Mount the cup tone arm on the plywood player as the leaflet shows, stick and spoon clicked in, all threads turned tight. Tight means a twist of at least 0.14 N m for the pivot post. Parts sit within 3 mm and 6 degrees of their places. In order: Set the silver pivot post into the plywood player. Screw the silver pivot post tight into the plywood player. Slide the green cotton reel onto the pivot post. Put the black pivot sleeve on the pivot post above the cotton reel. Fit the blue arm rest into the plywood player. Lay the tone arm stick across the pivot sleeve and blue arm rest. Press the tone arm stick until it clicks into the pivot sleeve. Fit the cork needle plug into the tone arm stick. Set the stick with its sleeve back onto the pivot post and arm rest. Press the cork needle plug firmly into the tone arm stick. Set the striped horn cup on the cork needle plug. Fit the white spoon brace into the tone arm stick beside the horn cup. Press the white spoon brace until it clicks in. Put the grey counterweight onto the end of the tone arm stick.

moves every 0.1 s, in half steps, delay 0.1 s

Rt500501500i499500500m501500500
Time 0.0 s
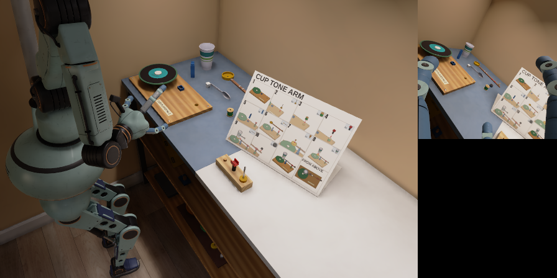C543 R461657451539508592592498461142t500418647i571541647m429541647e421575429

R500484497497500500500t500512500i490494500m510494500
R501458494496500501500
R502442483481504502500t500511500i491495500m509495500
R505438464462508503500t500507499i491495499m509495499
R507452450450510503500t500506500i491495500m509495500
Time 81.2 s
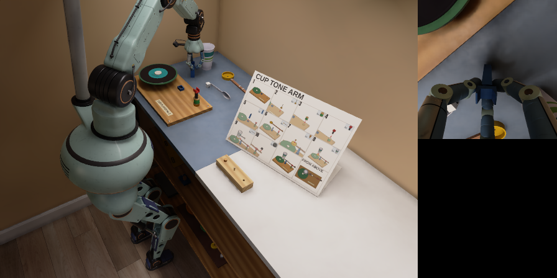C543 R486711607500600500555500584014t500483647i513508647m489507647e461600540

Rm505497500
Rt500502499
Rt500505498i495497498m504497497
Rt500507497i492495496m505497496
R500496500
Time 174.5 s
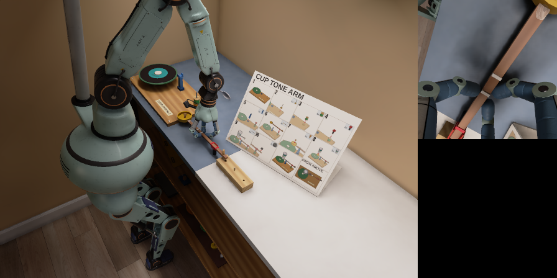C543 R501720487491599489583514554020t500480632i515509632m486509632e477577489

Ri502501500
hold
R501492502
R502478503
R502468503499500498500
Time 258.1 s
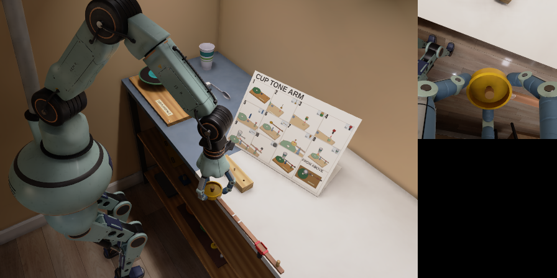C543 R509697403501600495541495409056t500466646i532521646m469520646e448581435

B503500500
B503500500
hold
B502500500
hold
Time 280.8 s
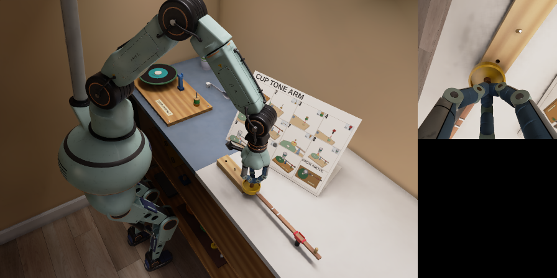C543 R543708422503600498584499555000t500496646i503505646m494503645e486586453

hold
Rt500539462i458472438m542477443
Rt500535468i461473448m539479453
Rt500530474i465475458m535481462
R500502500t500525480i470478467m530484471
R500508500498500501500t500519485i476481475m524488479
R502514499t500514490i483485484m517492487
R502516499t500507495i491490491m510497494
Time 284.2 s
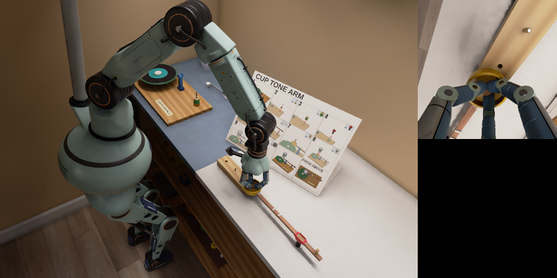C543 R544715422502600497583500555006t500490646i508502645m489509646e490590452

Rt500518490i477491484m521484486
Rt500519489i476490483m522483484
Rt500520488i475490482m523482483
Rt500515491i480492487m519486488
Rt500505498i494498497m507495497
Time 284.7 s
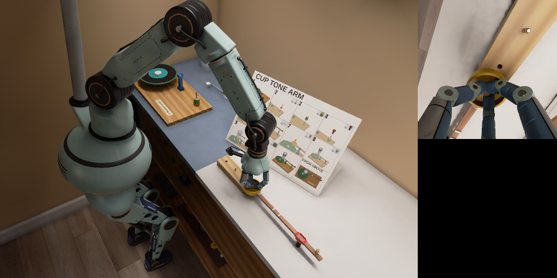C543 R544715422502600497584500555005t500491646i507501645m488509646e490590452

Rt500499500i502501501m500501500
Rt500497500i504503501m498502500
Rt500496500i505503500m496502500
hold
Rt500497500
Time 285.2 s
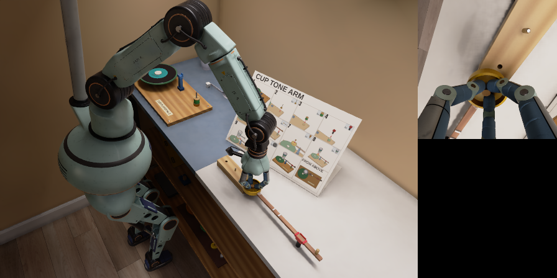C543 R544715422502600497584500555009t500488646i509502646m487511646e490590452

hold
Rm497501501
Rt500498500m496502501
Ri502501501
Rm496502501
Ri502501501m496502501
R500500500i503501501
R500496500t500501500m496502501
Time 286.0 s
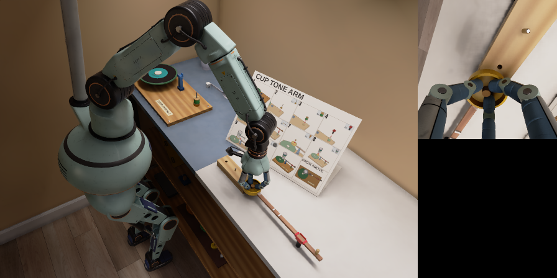C543 R544715422502600497584500555014t500484646i511504645m485512646e490590452

R500492500
R502486499m498501501
R500480497t500499500i501502500m502498500
R500478497t500499501i501502501m504496500
R500478500t500498501i501503501
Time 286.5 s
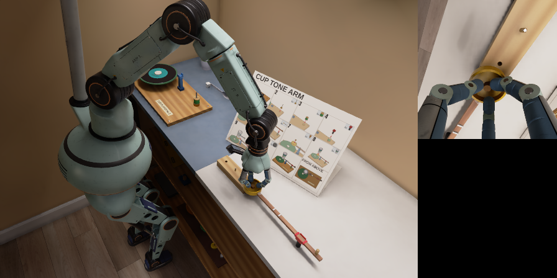C543 R544711421502600497584500555018t500485646i513506646m483513647e489588452

R502482499m502497500
R502488499
R500494500
hold
hold
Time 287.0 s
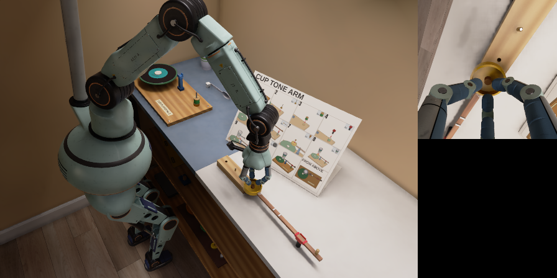C543 R544708421502600497584500555017t500483647i514508646m485509647e487586453

hold
Rt500497501i503502501m497501501
Rt500481505i517510505m484509505
Rt500458506i537521506m464521506
Rt500448501i549528500m451528500
Rt500454495i543525495m457524495
Rt500472493
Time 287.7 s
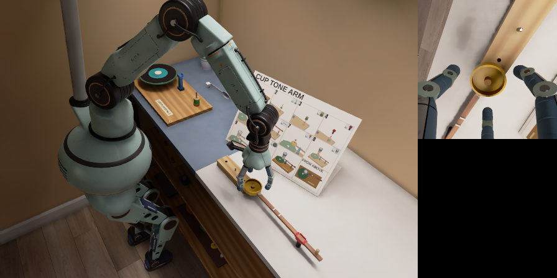C543 R544708421502600497584500555106t500438652i552530652m448531653e487586453

hold
hold
Rt500498500
hold
R502498499t500506501i495497500m505498500
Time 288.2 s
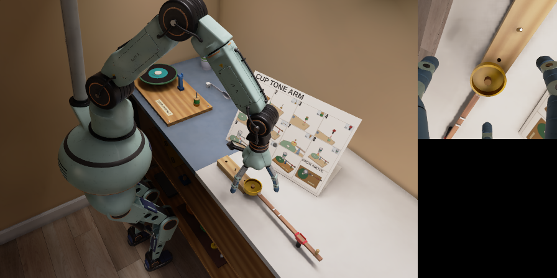C543 R544708421502600497584500555142t500418646i571541647m429540647e487586453

R506490491t500513500i489494500m510494500
R512484483m510495500
R519490473t500509499i491495499m509495499
R525500466t500506500i490494500m509495500
R527506462t500505500i490494500m509495500
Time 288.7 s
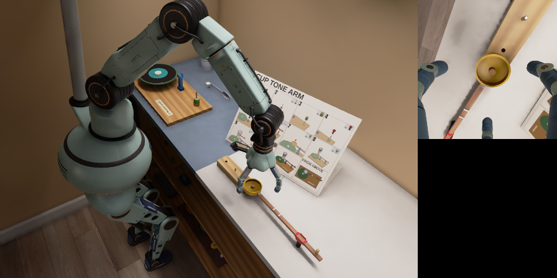C543 R547705417502600497584500555120t500432647i559534647m441534647e487587451

R529508463t500505500i489494500m510494500
R529508463t500506500i490494500m510494500
R527506462t500507500i490494500m510494500
R527506462500502497500t500508500i490494499m510494500
R528508464t500509500i490494495m510494497
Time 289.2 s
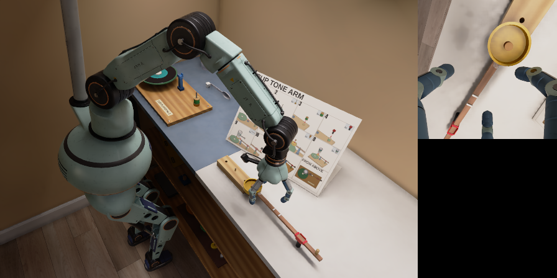C543 R555707407502600498584500555091t500441647i544525647m455526647e492595445

R527508462t500509500i490494492m510494493
R527506462t500509500i488493487m510494489
R525506466t500509498i489494490m510494488
R522506473t500512493i490495494m510495492
R513504485t500512490i492496498m510495496
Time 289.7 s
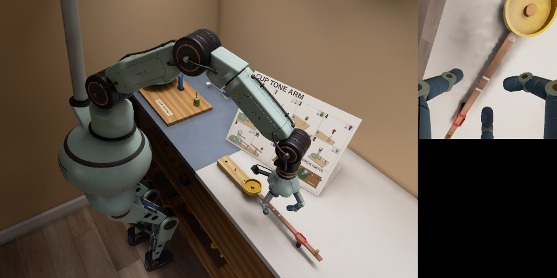C543 R562709397503600498584499554056t500455646i526515634m472516635e496603438

R504500495t500513488i495497499m507496499
Rt500511492i497498500
Rt500508496
Rt500506499
Rt500505499
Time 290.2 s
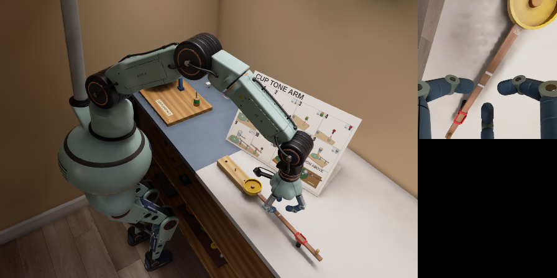C543 R563709396503600498584499554033t500472633i520512633m480512633e497605437

Rt500498500i493496496m507496496
Rt500502500i500499500m501500500
Ri501500500m499500500
Rm497502502
hold
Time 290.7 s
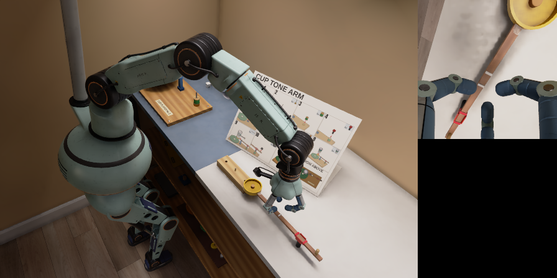C543 R563709396503600498584499554028t500475633i518510632m482510632e497605437

hold
R500518500
R500534500501502502500
R500538500
R500530500
R500526500
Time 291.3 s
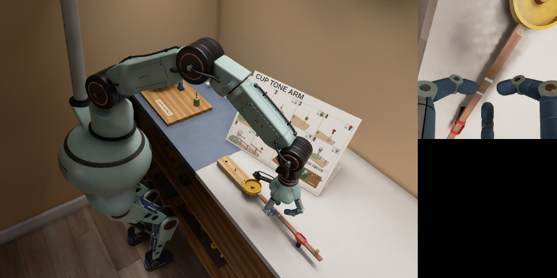C543 R563714396502600498584499554030t500477633i520511632m480511633e499609436

R500522500
R500512500
hold
hold
hold
hold
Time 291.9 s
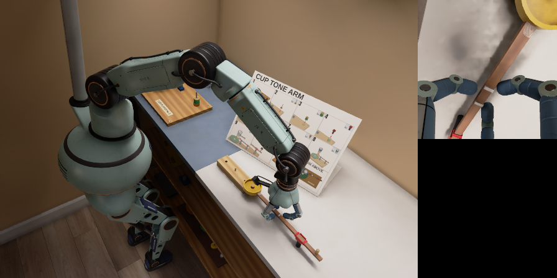C543 R563719396502600498584499554030t500477633i520511632m480511633e500611435

Rt500506500i496498501m504497500
hold
Ri496498500m504497500
Rt500504500i495497500m505497500
Rt500504500i495497500m505498500
Rt500499500i495497500m505497500
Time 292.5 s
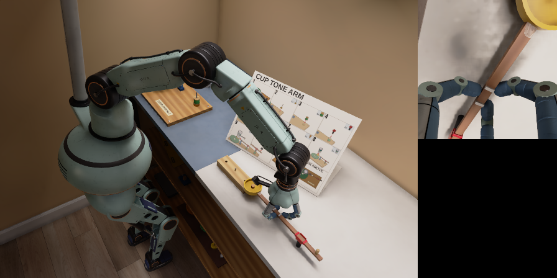C543 R563719396502600498584499554018t500483633i515509633m485509633e500611435

Rt500498499i500500499m505497499
Rm505496499
Rm505496499
Rm505497500
Rm505496499
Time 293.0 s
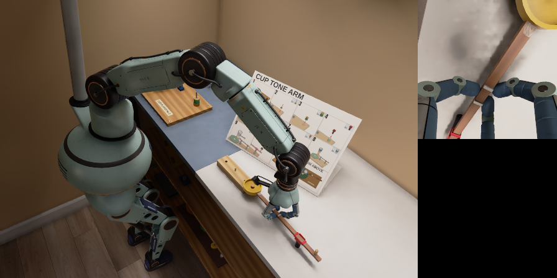C543 R563719396502600498584499554015t500480633i514508632m491506633e500611435

Rt500504499i498498499m502498498
Rt500506497i495497497m503497495
Rt500508496i492496495m505496494
Ri494497496
Ri496497498m504494496
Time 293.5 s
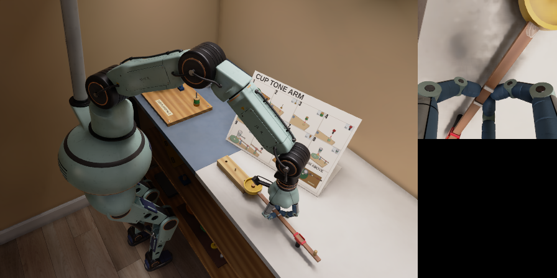C543 R563719396502600498584499554009t500482632i509507630m495506631e500611435

Rm505494496
hold
hold
hold
R500488500
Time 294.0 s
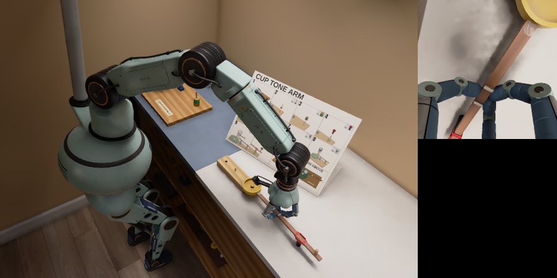C543 R563719396502600498584499554008t500482632i509506630m495506631e500611435

R500476500
R500470500
R500468500
R500468500
R500472500
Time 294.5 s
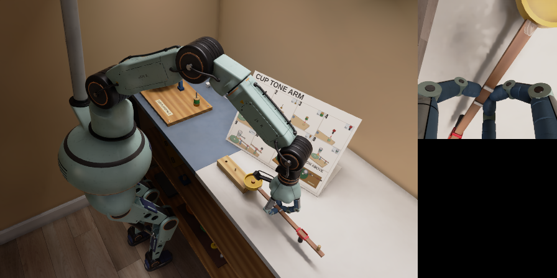C543 R563713396502600498584499554008t500482632i509506630m495506631e498608436

R502482499
hold
R500500500
hold
hold
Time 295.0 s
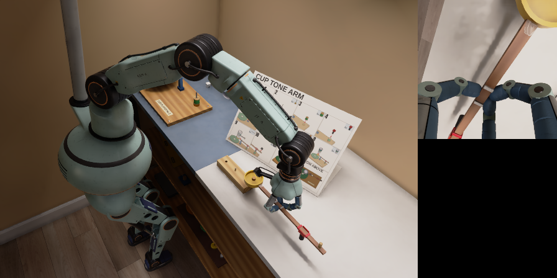C543 R563710396502600498584499554008t500482632i509506630m495506631e497606437

R495478506
R491454514
R485434524
R480428533
R469432549500500503500
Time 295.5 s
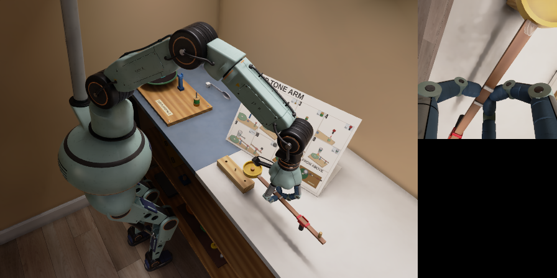C543 R561699400503600498584499554008t500482632i509506630m495506631e494599440

R462448562
R455468577500498503500i498497498m503494496
R451486585
R448494590500500503500
R446498591
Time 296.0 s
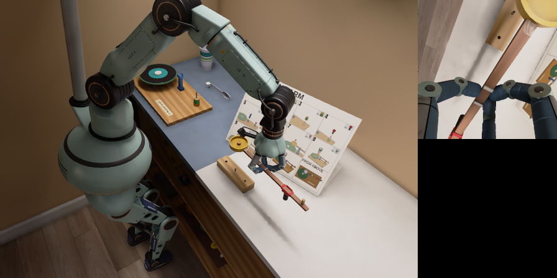C543 R550689417501600497584500554008t500482632i509506630m495506631e483583453

R446498591500500503500
R448498587
R447498588
R448498590501500504500
R448496590
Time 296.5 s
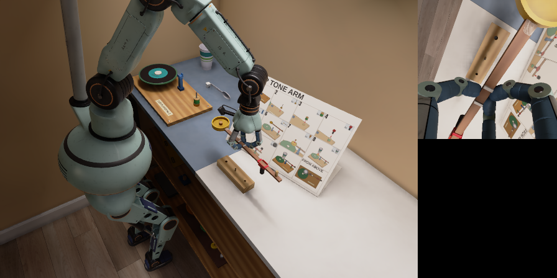C543 R535689441500600496584502554008t500482632i509506630m495506631e471573466

R448498590
R448498590
R448498587500500503500
R448498587
R448498590
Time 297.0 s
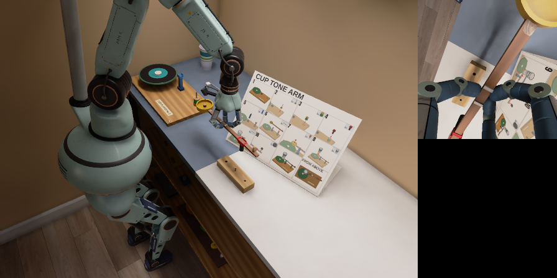C543 R521688466498600496584504554008t500482632i509506630m495506631e459567476

R449498589501500502500
R448498590501500504500
R449498589
R449498589
R448496590501500502500
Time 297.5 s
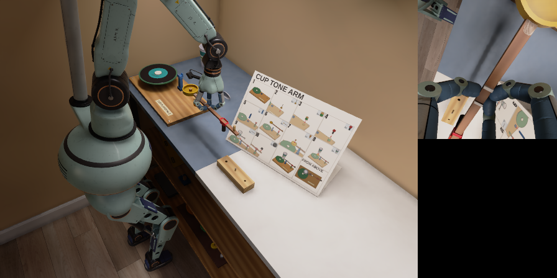C543 R504688493496600495584506554008t500482632i509506630m495506631e449564481

R446498591
R449498592500498503500m503493496
R451498590
R451498590
R453498591
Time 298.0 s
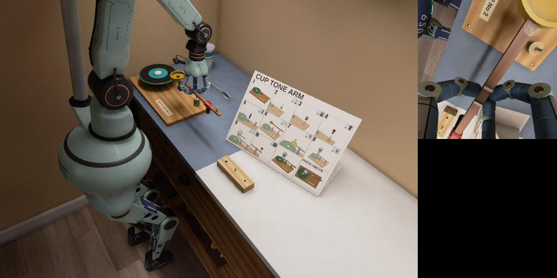C543 R491687514495600494583507555008t500482633i509506630m495505631e444563484

R459500591
R465502589
R473502591502500503500
R481504587
R487506585501502502500
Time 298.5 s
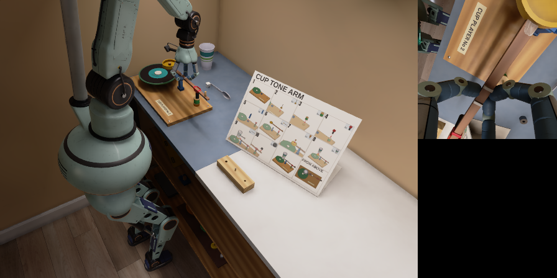C543 R479687541494600494583508555008t500482633i509506630m495505631e446565492

R492506582
R495506579
R498508574
R500516553
R499524528
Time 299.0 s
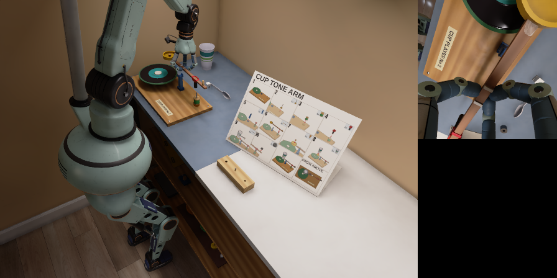C543 R477689562493600494584509554008t500482633i509506630m495505631e451571506

R498518511
hold
hold
hold
hold
R503508500
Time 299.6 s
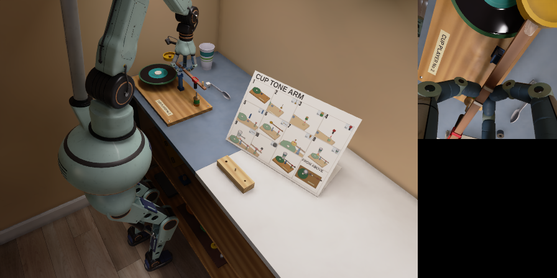C543 R477692564493600495584508554008t500482633i509506630m495505631e452573509

R504514499
R503516498498498501500
R503516498
hold
hold
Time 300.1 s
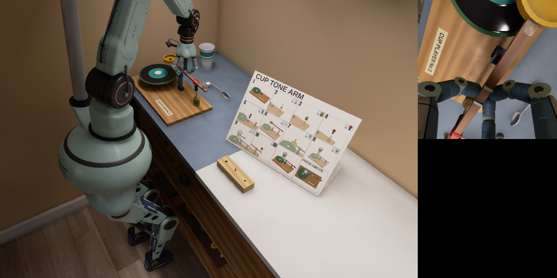C543 R477696564493600494583509555008t500482633i509506630m495505631e454574511

hold
hold
R499500498501502502500
hold
hold
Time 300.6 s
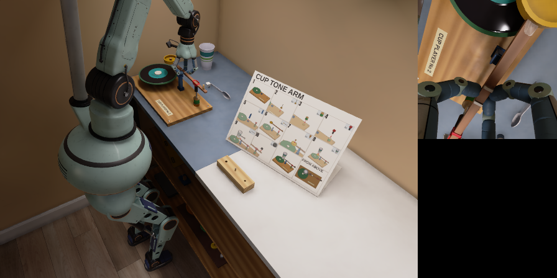C543 R477696564492600495584509554008t500482633i509506630m495505631e454574511

hold
hold
hold
Rt500507496i499497500m502493497
hold
R502502499
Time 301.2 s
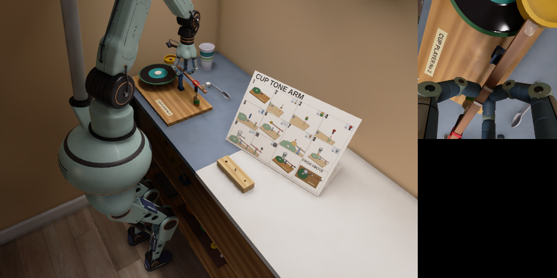C543 R477696564492600495584509554008t500482633i509506630m495505631e454574511

R503506500
R501506502
R500506500
R500508500
R500510500
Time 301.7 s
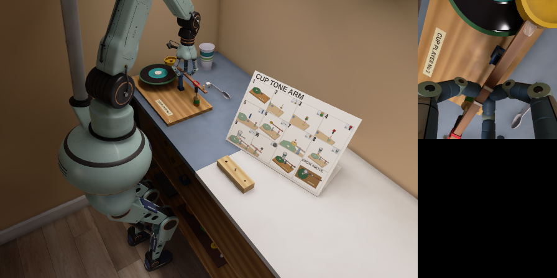C543 R478697564492600495584509554008t500482633i509506631m495505632e454575512

R500510500
R500512500i498497498
R500514500
R500516500
R499516498
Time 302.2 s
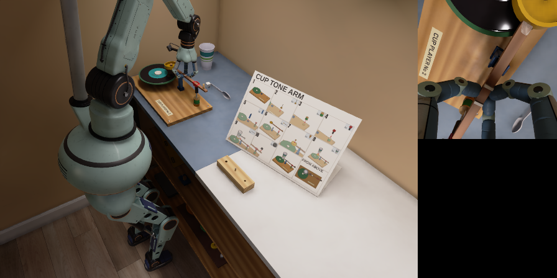C543 R478700564492600495584509554007t500482633i509506631m495505631e455576514

R500514497
R500514497
R500516497
R502514499
R500506500t500505498i496498498m505497497
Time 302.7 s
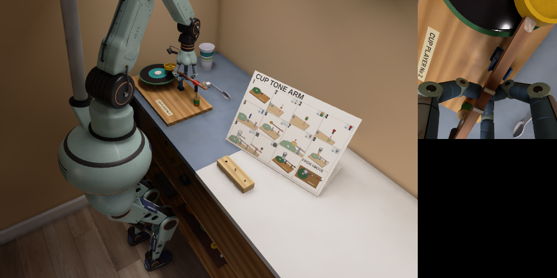C543 R478704564492600495584509554004t500484631i509505630m495503631e456578515

Rt500503500m506499497
Rt500502503i498501503m501501503
hold
Rt500503502
Rt500505500i496498500
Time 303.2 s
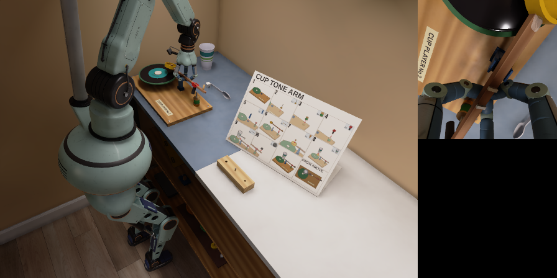C543 R478704564492600495584509554001t500489632i508504632m495502633e456578516

Rt500506500m502500499
Rt500504499i498499499
Rt500503497i496498497m505497496
Rt500505495i493496494m508495493
Rt500507495i491495493m510494492
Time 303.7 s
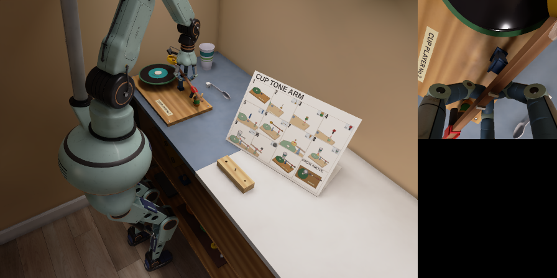C543 R478704564492600495584509554000t500492634i507504634m494504634e456578516

hold
Rt500506496
hold
hold
hold
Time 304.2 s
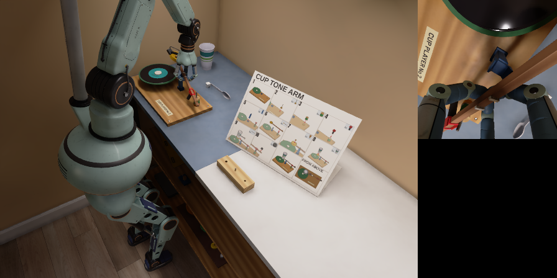C543 R478704564492600495584509554000t500493633i507504633m495503633e456578516

hold
R500500497500502497500
R501500494
R501502492502500496500
R503502490504500495500
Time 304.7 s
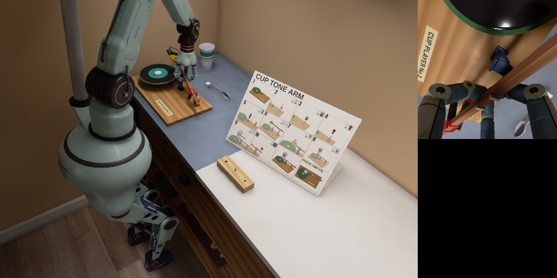C543 R478704563494600495584508553000t500493633i507504633m495503633e456577515

R500502490502502493500
R500500490502502493500
R500500490502502496500
R503500490504502495500
R503502490502500493500
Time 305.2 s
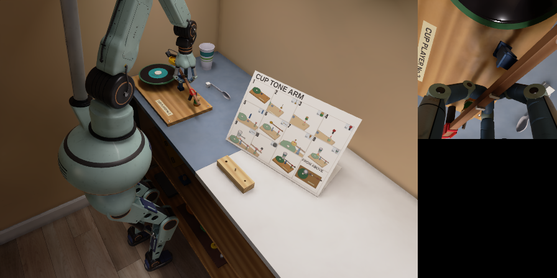C543 R478705560499600498585502552000t500493633i507504633m495503633e455576513

R500502490502500493500
R500502490502502496500
R501502492502502496500
R501502492502500493500
R500502490502500493500
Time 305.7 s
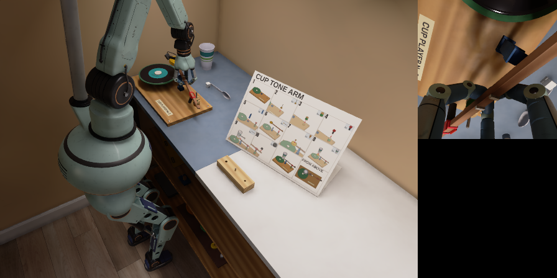C543 R479705558504600500586496551000t500493633i507504633m495503633e454574511

R500506490502502496500
R500512493502502496500
R502514496
R502516499
R500516500
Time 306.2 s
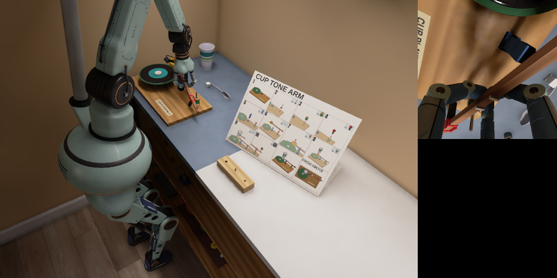C543 R479708556508600502586492551000t500493633i507504633m495503633e453574511

R500512500
R500506500
hold
hold
hold
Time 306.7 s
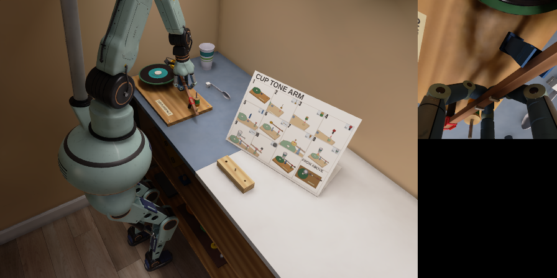C543 R479710556508600502586492551000t500493633i507504633m495503633e454575512

hold
R500502500
R500504500
R500506500
R500506500
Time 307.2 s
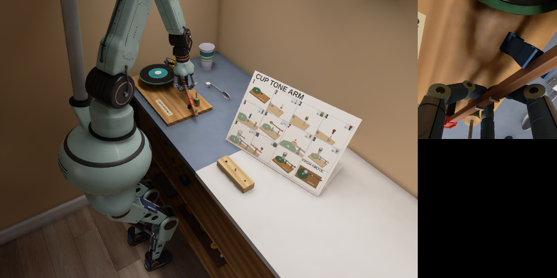C543 R479711556508600502586492551000t500493633i507504633m495503633e455575513

hold
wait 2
Rt500504497i493496495m507496494
Rt500497499i501500498m498501497
Rt500489500i509505500m489506499
Rt500486500i512507500m486508499
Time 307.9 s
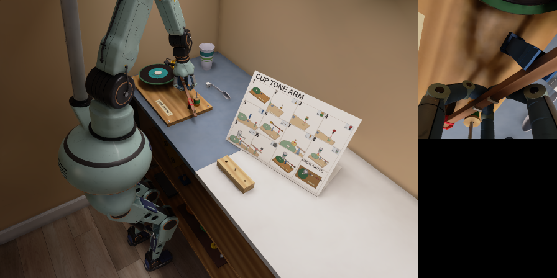C543 R479712556508600502586492551000t500491632i507504632m494504632e455576513

hold
Rm493504501
hold
hold
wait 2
R500500500502502503500
